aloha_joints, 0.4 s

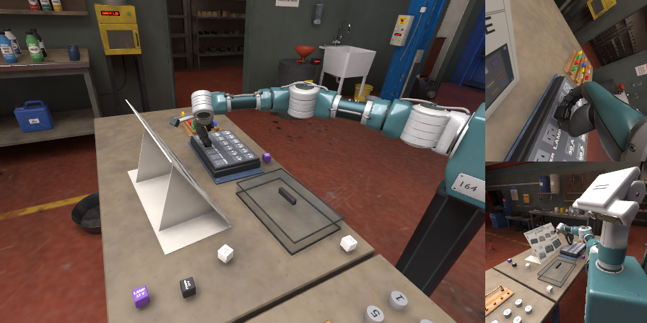R joints 93 79 -100 42 55 -89 69, 315 -792 67, -28 8 -96, -33 -94 2, 22, tips 14 28 124, 23 64 125, 6 65 124, -10 43 57, -22 42 51. Torso joints 637. Base. Camera 873 -65 545, -62 -58 -53, -71 71 5
[1.621, 1.371, -1.749, 0.730, 0.955, -1.549, 1.203, 0.23, 0.014, 0.028, 0.124, 0.023, 0.064, 0.125, 0.006, 0.065, 0.124, -0.010, 0.043, 0.057, -0.022, 0.042, 0.051, 0.637, 0.000, 0.000, 0.000]

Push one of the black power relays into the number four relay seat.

[1.582, 1.363, -1.754, 0.712, 0.986, -1.520, 1.211, 0.07, 0.019, 0.062, 0.110, 0.021, 0.047, 0.119, 0.005, 0.051, 0.119, -0.010, 0.043, 0.056, -0.021, 0.041, 0.052, 0.636, 0.000, 0.000, 0.000]
